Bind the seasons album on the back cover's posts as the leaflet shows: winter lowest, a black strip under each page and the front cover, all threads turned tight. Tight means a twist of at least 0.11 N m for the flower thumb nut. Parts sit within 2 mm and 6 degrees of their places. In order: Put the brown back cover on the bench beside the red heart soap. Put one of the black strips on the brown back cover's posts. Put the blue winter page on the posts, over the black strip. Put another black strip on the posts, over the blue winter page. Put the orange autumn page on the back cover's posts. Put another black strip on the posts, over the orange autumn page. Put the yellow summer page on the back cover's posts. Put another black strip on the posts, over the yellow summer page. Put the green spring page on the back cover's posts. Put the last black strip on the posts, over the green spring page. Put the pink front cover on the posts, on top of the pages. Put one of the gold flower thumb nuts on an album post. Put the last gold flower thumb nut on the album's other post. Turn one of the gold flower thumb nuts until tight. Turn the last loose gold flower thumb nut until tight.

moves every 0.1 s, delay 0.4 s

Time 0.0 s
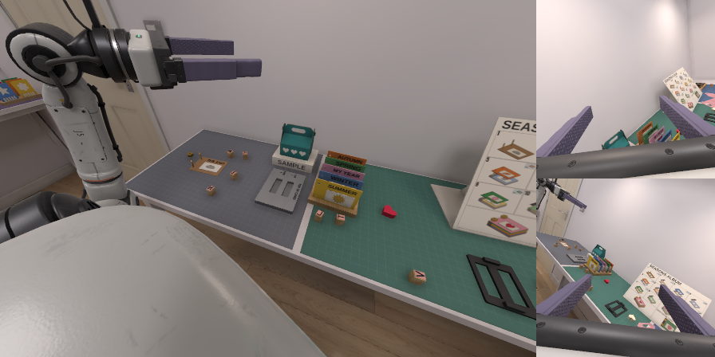C542 R624543209480508598592468522128e575577129 L488514353590507544543510410128e412583318 E544542

hold
E492499
E470497
E439495
E406492
E379489
E360487
E353487
E357487
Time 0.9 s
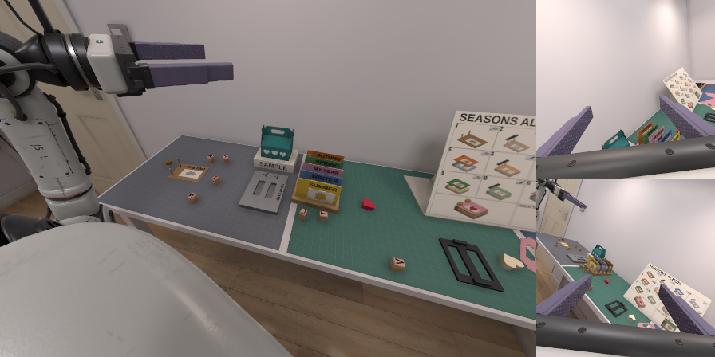C541 R626543228465508593588468536128e590577142 L469515350582507557557510418128e399583303 E535541

E372489
E397491
E431494
hold
hold
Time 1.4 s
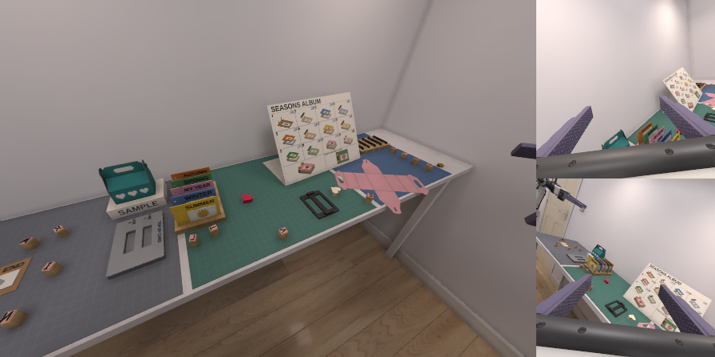C537 R593544315411508545540468586128e625578227 L395516298521507598597510479128e376585216 E492537

hold
hold
hold
hold
hold
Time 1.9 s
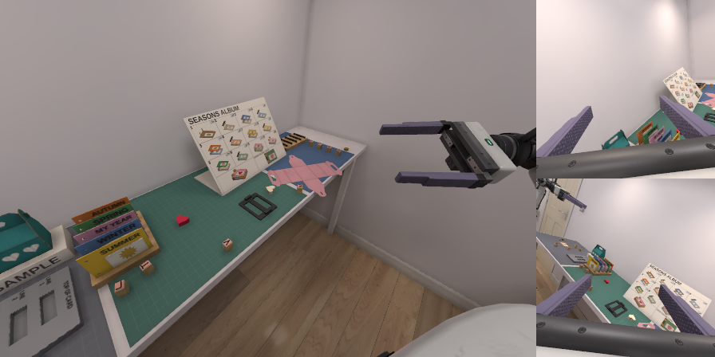C536 R563545339402508516513468594128e620579265 L379517263491507599599510509128e386585179 E474536

L495501498501498498460
L489502495501495494460
L479504490502491489460
L469505486503487484462
L458508482504482479500
L451513481504478476500
L449522486503476474500
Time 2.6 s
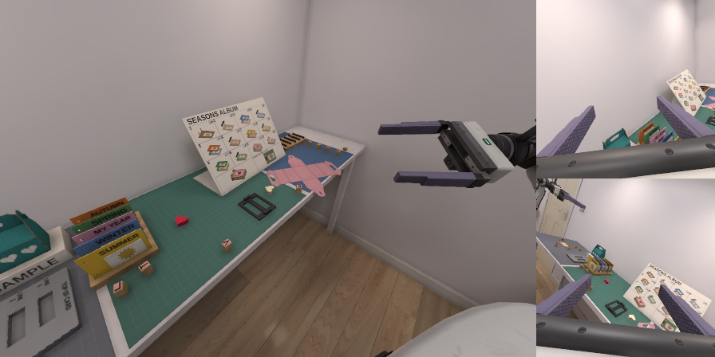C536 R562545340402508516512468594128e620579266 L376517261486506599599503514107e386586179 E474536

L451531495500476474500
L455541505497476476500
L459549513494475477500
L462554519492476478500
L465555522491477478500
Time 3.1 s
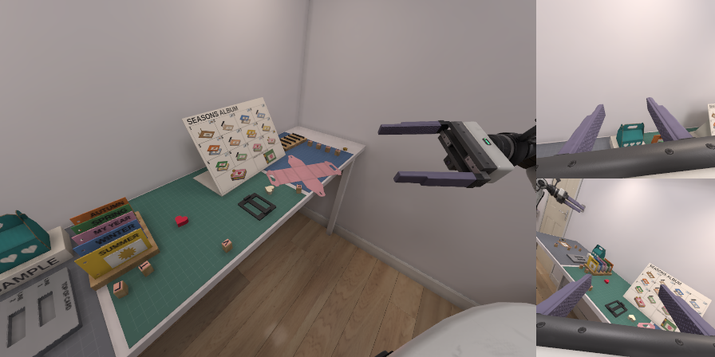C536 R562545340402508516512468594128e620579266 L351525253454514588579462547080e389589177 E474536

L468554517491478478500
L471551507492478478500
L474545494492479477500
L477539482492479475500
L482533469493480474500
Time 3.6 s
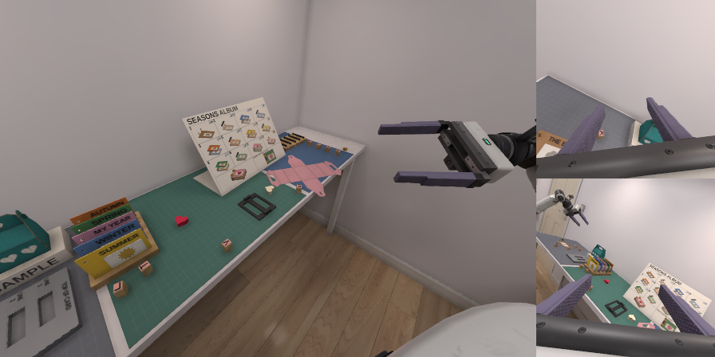C536 R562545340402508516512468594128e620579265 L328555262434552554524446581080e381575175 E474536

L486529461494481474500e493477501
L488526457494481474500e494469495
L487523455494480474500e494473501
L487522455495480474500e494487513
L489524458495482475500e494494520
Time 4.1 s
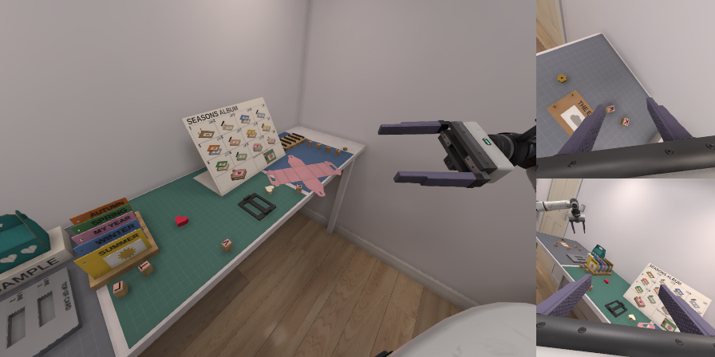C536 R562545340402508516512468594128e620579265 L317575253449582524473457586080e374561178 E474536

L492530465495485479500e495496519
L494533474496488485500e497500515
L496530486497493492500
L498523495
L499512499
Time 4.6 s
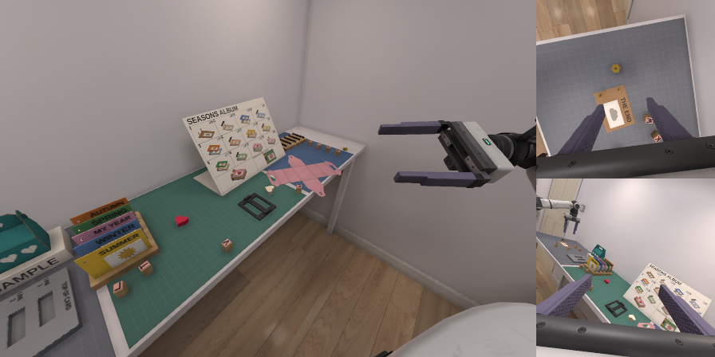C536 R562545340402508516512468594128e620579266 L311588230490599503430490571080e371551182 E474536

hold
hold
L503504500
L507509499
L509513499501499500500
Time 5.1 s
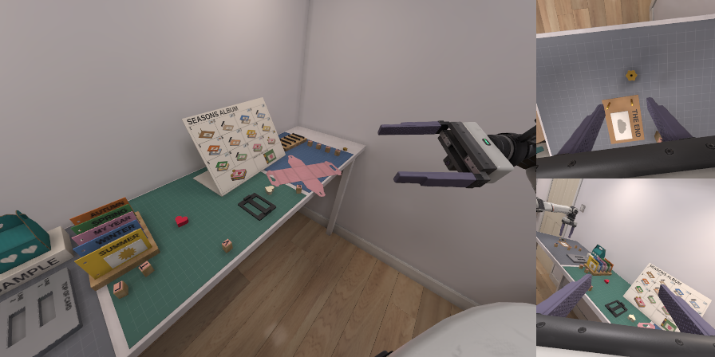C536 R562545340402508516512468594128e620579266 L309600224500600500424500565080e370552186 E474536

L509516499
L506518499
L502518499
L501516500
L500513500
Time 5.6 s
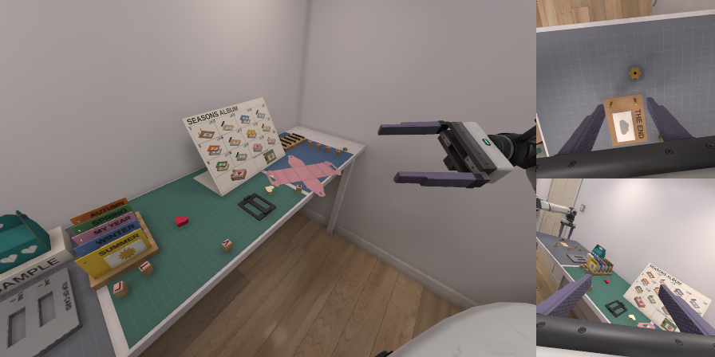C536 R562545340402508516512468594128e620579265 L312604224500600500423500564080e371552181 E474536

L500507500
hold
L500500500
L500500500500500500472
hold
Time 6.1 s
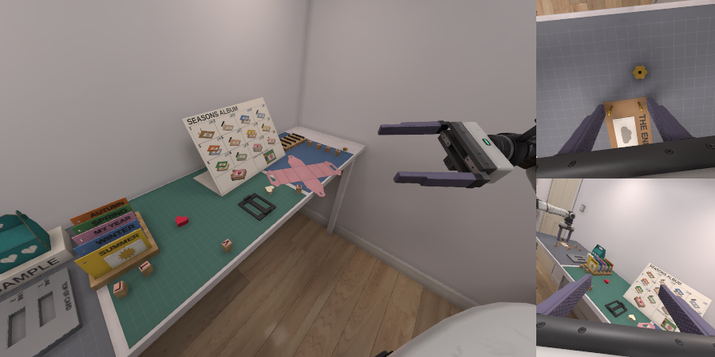C536 R562545340402508516512468594128e620579265 L313613224500600501423500564080e372553177 E474536

hold
hold
hold
hold
hold
hold
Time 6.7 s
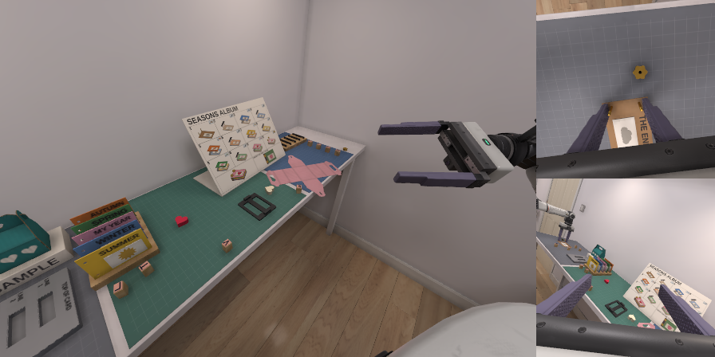C536 R562545340402508516512468594128e620579265 L313613224500600501423500564058e372553177 E474536

L500493500
L500485500
L500474500
L501465499
L503456493
L507452484
L511455475
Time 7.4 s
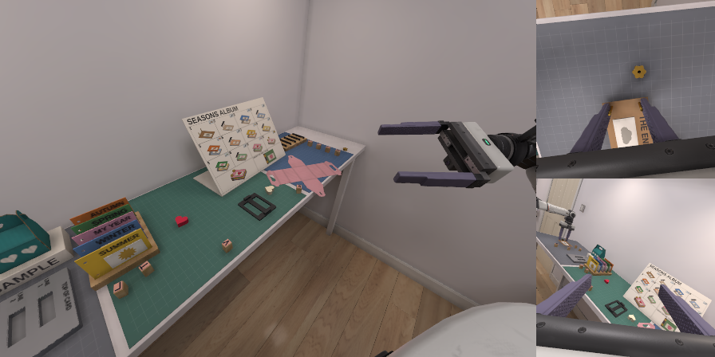C536 R562545340402508516512468594128e620579265 L313609224500600500423500564058e372552178 E474536

L515460469
L517461467
L518460466
L518461465e526459474
L517463464e526463479
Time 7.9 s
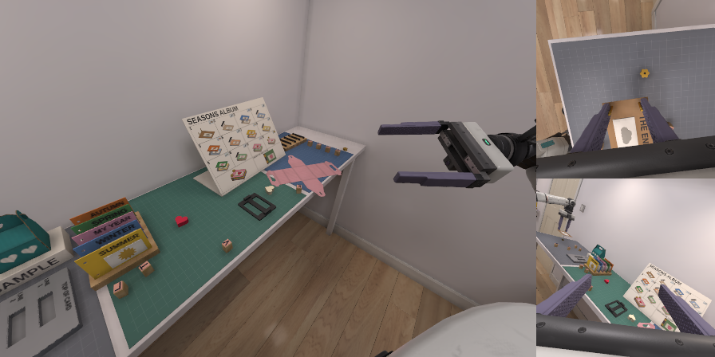C536 R562545340402508516512468594128e620579265 L317585216499600500423499564058e373543173 E474536

L516463466e526466484
L515466469e525468489
L511475477e519477494
L507484486
L503493493
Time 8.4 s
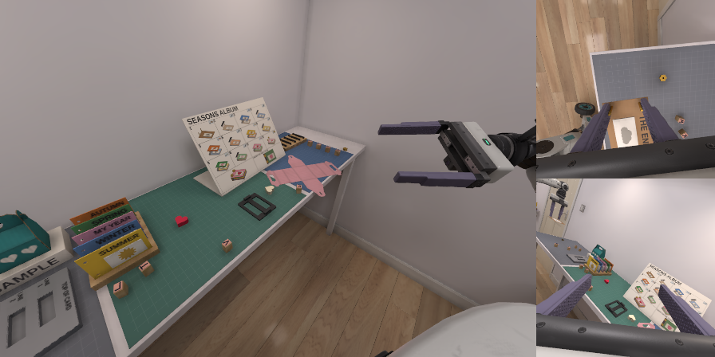C536 R562545340402508516512468594128e620579266 L326564197500600501423499564058e386515156 E474536

hold
hold
hold
B500500499
B500500494
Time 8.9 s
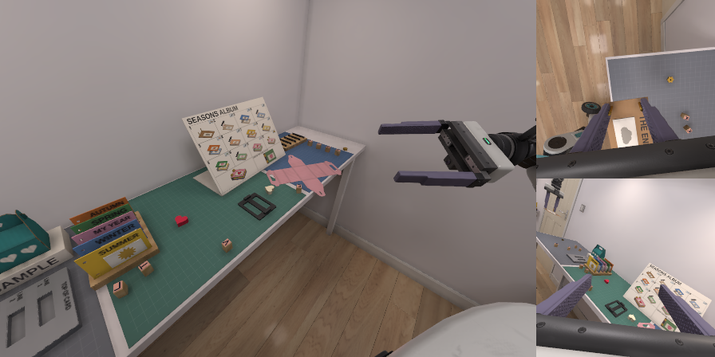C536 R562545340402508516512468594128e620579266 L330554188500600501423500564058e394505152 E474536

B500500486
B500500477
R501500500 L500499501 B500500470
B500500463
L500500501 B500500456
L500500501 B500500449
B500500443
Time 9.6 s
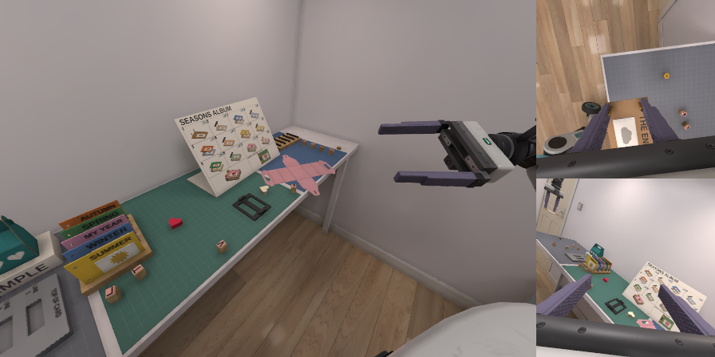C536 R562545340402508516512468594128e620579266 L330554188500600500423500564058e394505152 E474536

R501500500 B500500438
L500500501 B500500433
B500500429
B500500425
B500500422
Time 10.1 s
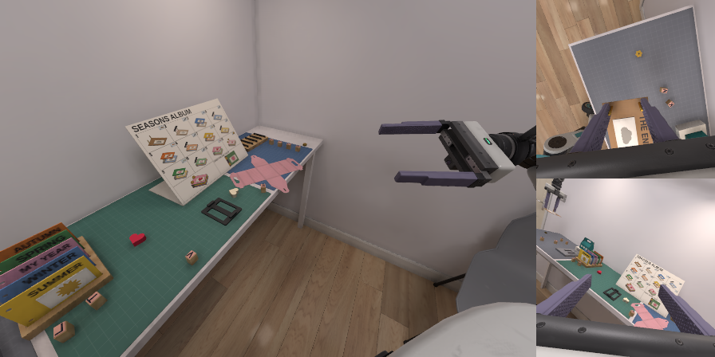C536 R563545340402508516512468594128e620579266 L330554188500600500423500564058e394505153 E474536

R500500499 B500500420
B500500418
B500500417
B500500418
B500500419
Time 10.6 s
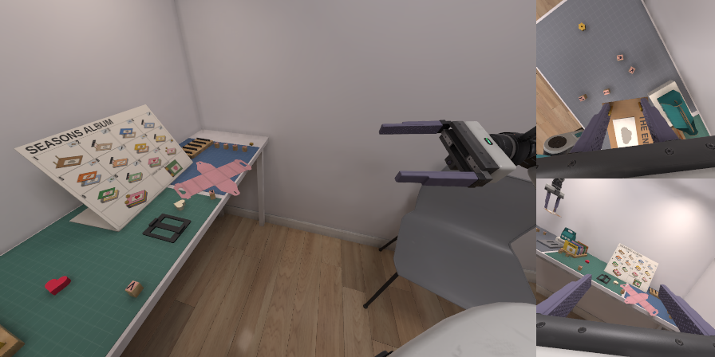C536 R563545340402508516512468594128e620579266 L330554188500600500423500564058e394505153 E474536

B500500420
B500500422
B500500425
B500500429
B500500434
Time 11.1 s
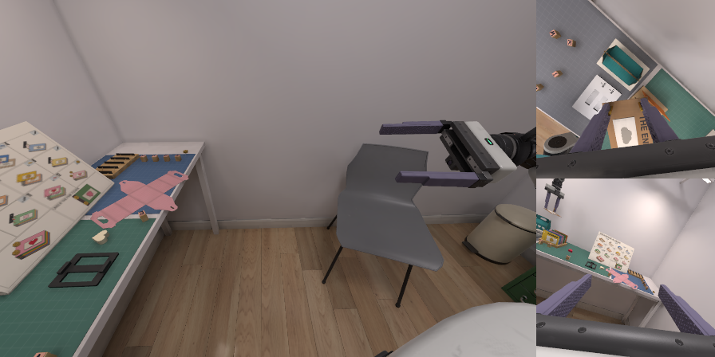C536 R563545339402508516512468594128e620579265 L330554188500600500423500564058e394505153 E474536

B500500439
B500500444
B500500450
R499500501 B500500457
L500500499 B500500464
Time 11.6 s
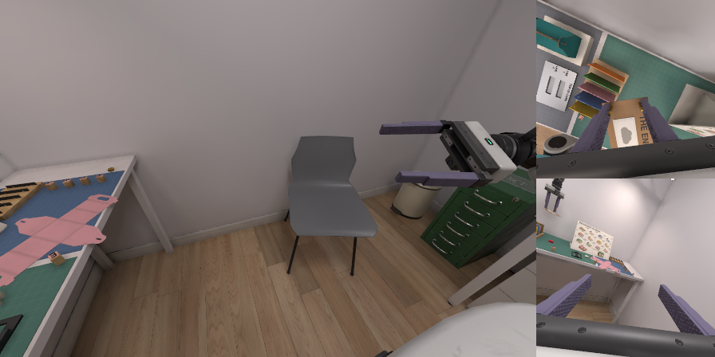C536 R563545339402508516513468594128e620579265 L330554188500600500423500564058e394505153 E474536

B500500471
L500499499 B500500479
B500500487
R499500500 L500500499 B501500494
B509500499
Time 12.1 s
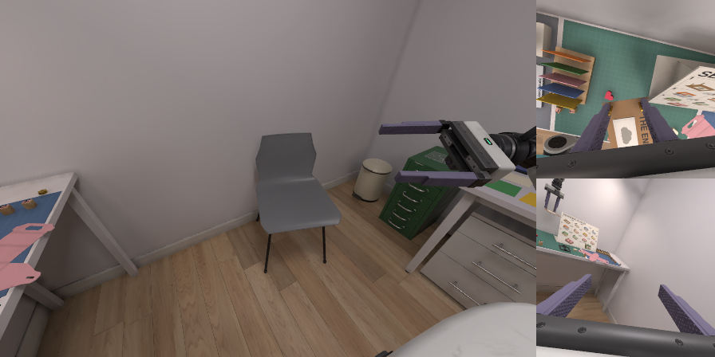C536 R563545340402508516512468594128e620579265 L330554188500600500423500564058e394505153 E474536

B523500501
B537500501
B542500500
B536500500
B521500500
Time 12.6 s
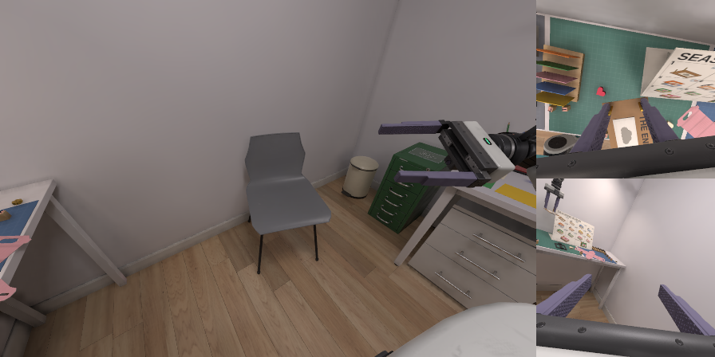C535 R562544340402508516512468594128e620579266 L330554188500600501423500564058e394505153 E474536

R501499498 B507500501
B500500505
B501500512
L500500500 B505500518
B508500524
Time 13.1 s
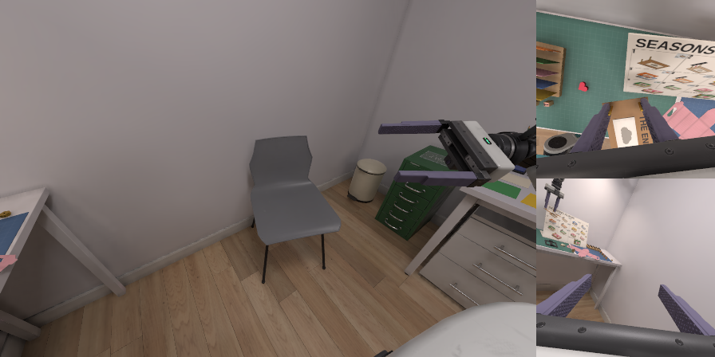C536 R562545339402508515512468594128e620579265 L330554188500600500423500564058e394504152 E474536

R499500501 L500500499 B509500530
R499500500 B511500536
B513501541
B514501546
L500500500 B515501551
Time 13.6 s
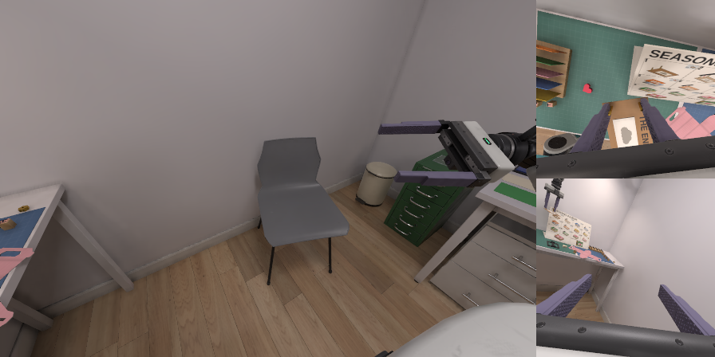C536 R562545340402508516512468594128e620579266 L330554188500600500423500564058e394505152 E474536

R500500500 B517501556
B519501560
R499500501 L500500500 B520501564
L500500499 B520501569
B521501572
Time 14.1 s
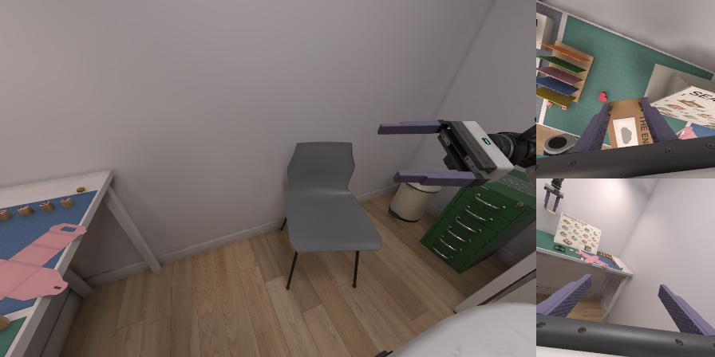C536 R562545340402508515512468594128e620579266 L330554187500600500423500564058e394505152 E474536

L500500499500499500500 B522502575
B523502577
B524502580
R500500500500500500500 B525502582
B525502583
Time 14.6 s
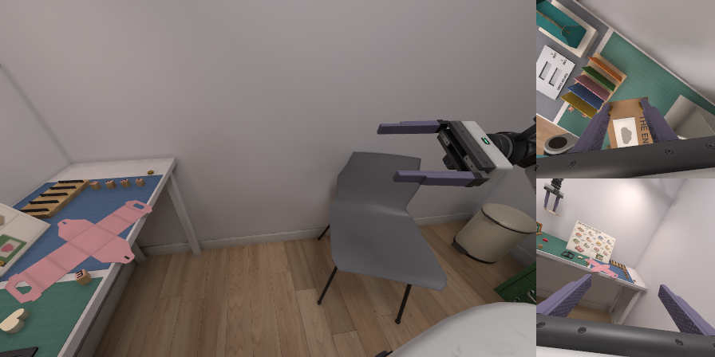C536 R562545340401508515512468594128e620579266 L330554187500600501423500564058e394505152 E474536

B525502584
B525502584
B525502584
B525502584
B525501584
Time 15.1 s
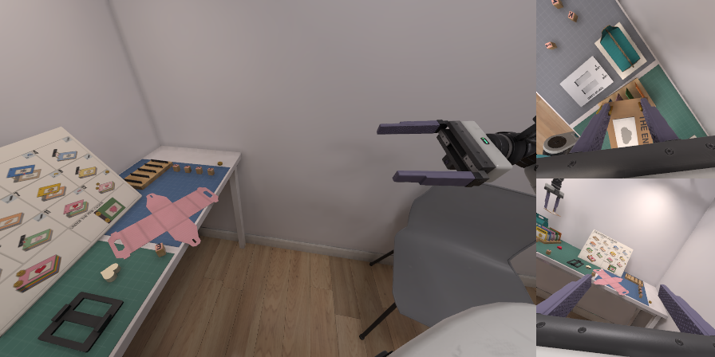C536 R562545340401508515512468594128e620578266 L330554187500600501423500564058e395505152 E474536

B525501582
R500500500 B524502580
B524502578
B523502575
B522501572
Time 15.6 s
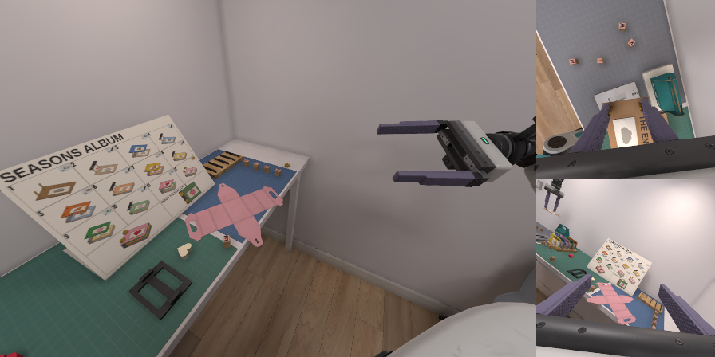C536 R562545340401508515512468594128e620578266 L330554187500600501423500564058e395505152 E474536

B520501569
L500500500 B519501566
B518501561
B517501557
R501500499 B516501552
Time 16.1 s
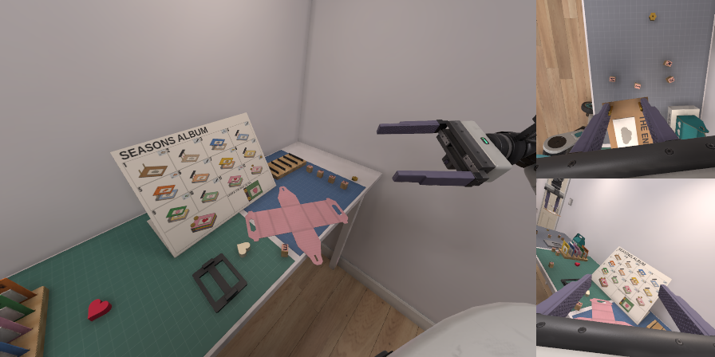C536 R562545340401508515512468594128e620578266 L330554187500600501423500564058e395505152 E474536

R501500499 L500500500 B515501547
L500500501 B513500542
B511500536
R501500500 B509500530
B507501525
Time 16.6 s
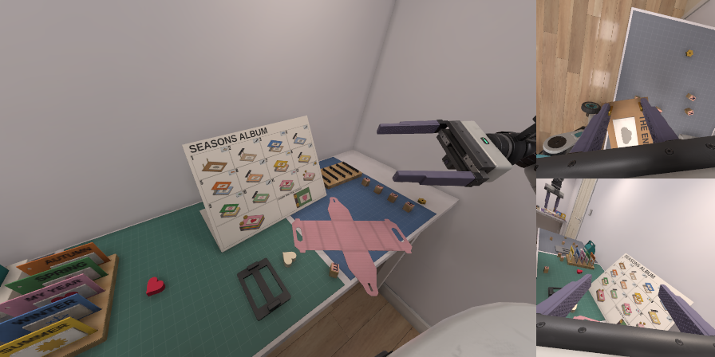C536 R562545340401508515512468594128e619579269 L330554187500600501423500564058e395505151 E474536

B505500519
L500500500 B504500513
R502500499 L500499502500501500500 B502500507
hold
hold
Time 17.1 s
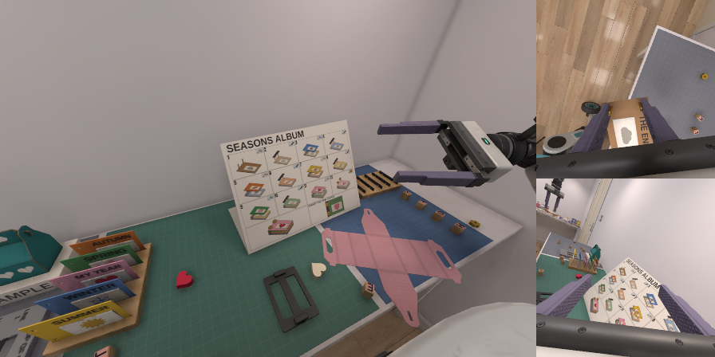C536 R562545340401508515512468594128e620579266 L330554187500600501423500564058e394505152 E474536

hold
R500500501
hold
hold
hold
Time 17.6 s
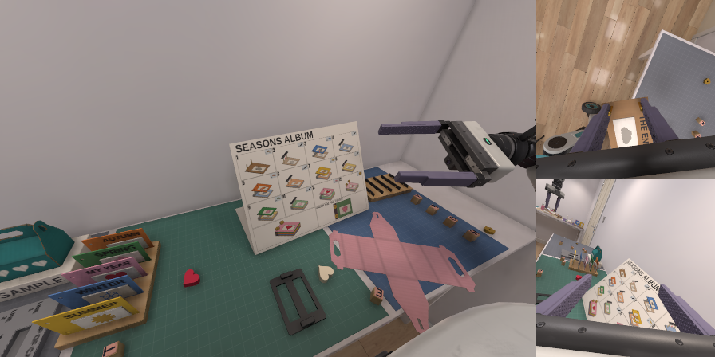C536 R562545339401508515512468594128e620579266 L330554188500600501423500564058e394505152 E474536

R501500501500501500460 L507501505502501501500
R503500503499502500460 L515503512504502502500
R507501506499504499460 L527505522508504503500
R510501509499507499500 L539508531512505503500
R513501512498509499460 L548509537514506504500
R516502516497511499460 L552509540515507504500
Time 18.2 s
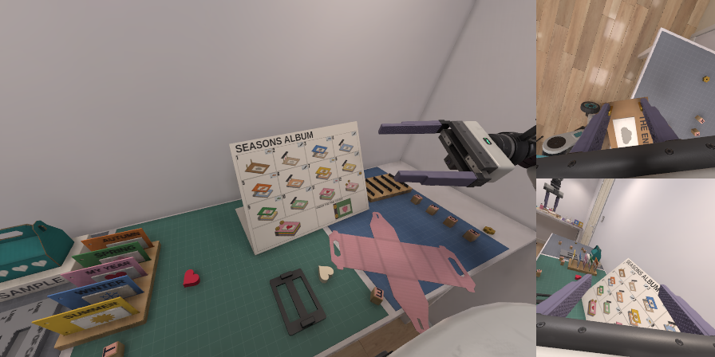C536 R563545340402508517513469594128e620579266 L333554190498600503424497565058e397505150 E474536

R520502520496513498460 L553510542514508502500
R523503521496515498469 L553511543513509500500e514519484
R523504523495516498500 L553512544511510498500e504518491
R523506523493516497500 L554512543509511495500e495513498
R522508524492516497500 L554513543506513492500e483508506
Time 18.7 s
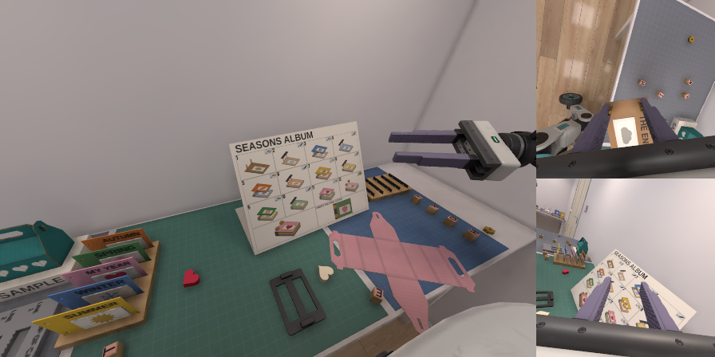C536 R571546348407512534530472591035e621579263 L358560210492596527434475570058e411511135 E474536

R521511524491516497500 L553514544504514489500e471506515
R520513523489515497500 L552515544502514486500e460507524
R519515523488513496500 L553515544500515485500e451511534
R517517522487512496500 L553515544499516485500e445519545
R515520521486512497500 L552515543499515485500e446530551
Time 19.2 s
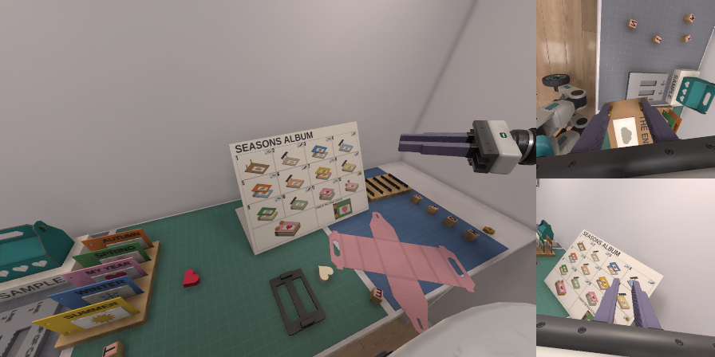C536 R582549359419521555552481583024e622577261 L385566231506591540445470578058e409517134 E474536

R512520519486511497500 L548514539499514487500e452541556
R510519517486509497500 L543513537499512490500e460555564
R510519516486509498500 L541514536499510494500e470560572
R511519516485509498500 L541514536498510499500e481551579
R512520516485510497500 L541515537496509504500e492539589
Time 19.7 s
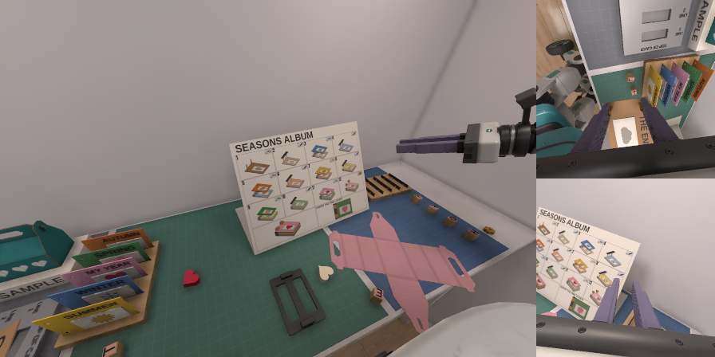C536 R592558371436540565570496571024e626569262 L414574253541586532463484591058e383526155 E474536

R512521517485510497500 L541516537495508508500
R512522518484510497500 L540517537495507512500
R512522518484510497500 L538517537495506517500
R508522515485510496500 L537517537495506521500
R500523511488510493500 L537516537495505522500e543473582
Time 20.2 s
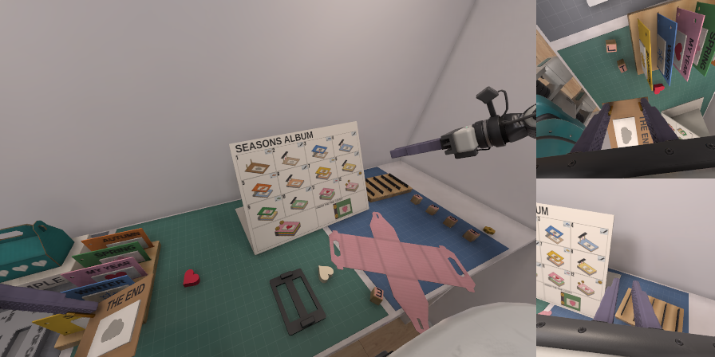C536 R598569380449561561581511557024e628558269 L436582273548586518481491598058e369553196 E474536

R491522506492509490500 L535518535496505521500e545462567
R483520501496508488500 L528522530497504518500e544472550
R481521497498506488500 L520528521498503512500
R483523496500504491500e499504500 L511534511499502505500
R488524497500502494500e499507500 L504534503
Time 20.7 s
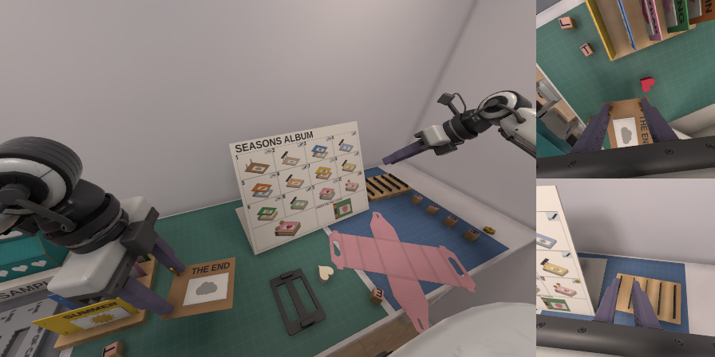C536 R600581388466580550591516537024e626546280 L456592293515599503494497600058e385552246 E474536

R493521498500501497500e500504500 L501526500500500499500
R497516499 L501517499
R499511499 L500512500
R500507500 L500508500
L500503500
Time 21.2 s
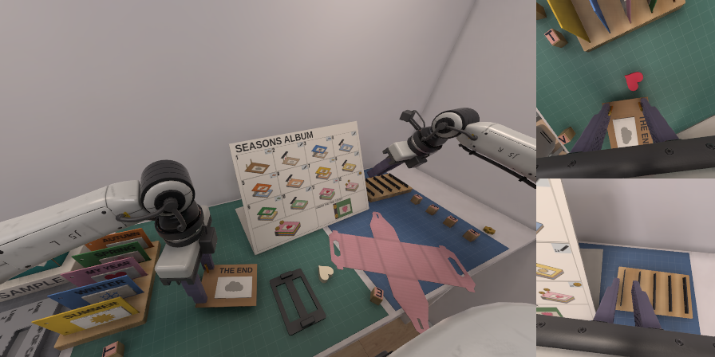C536 R592593387484585550596501529024e625545282 L464608301500600500498500600058e401548261 E474536

hold
hold
L500500500500500500522
hold
hold
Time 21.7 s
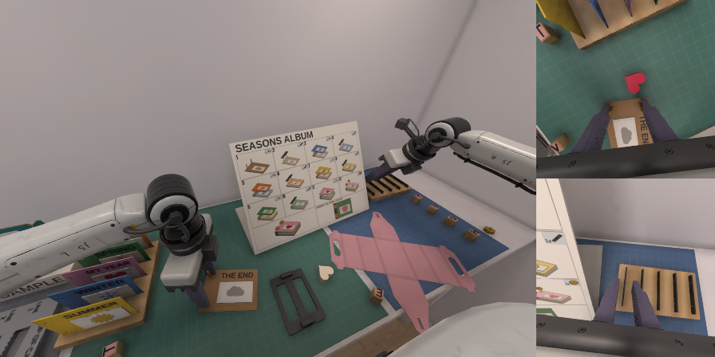C536 R592598387485585550596501529024e625546282 L464612301500600500498500600058e401552261 E474536

hold
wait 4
R499506503500499499500
R499512505500498499500
R499519503500498500500 L500500500
R500522501
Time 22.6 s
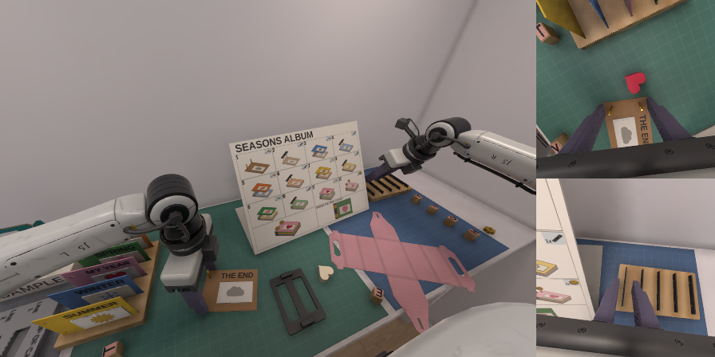C536 R592598387485585550596501529024e625546282 L464612301500600500498500600080e401552261 E474536

R500518500
R500512500
R500506500
hold
hold
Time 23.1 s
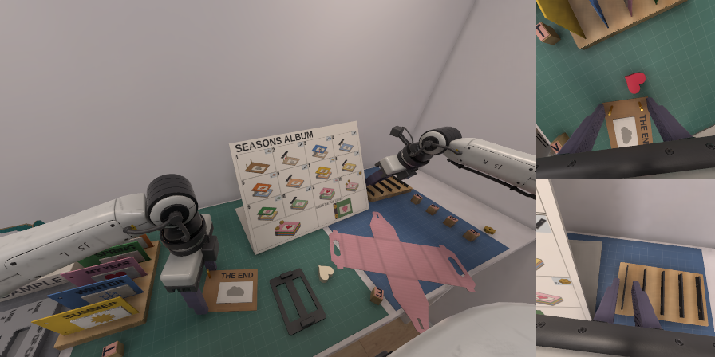C536 R592605388484585550595500531024e625545283 L464612301500600500498500600080e401552261 E474536

R500500500500500500476
hold
hold
hold
hold
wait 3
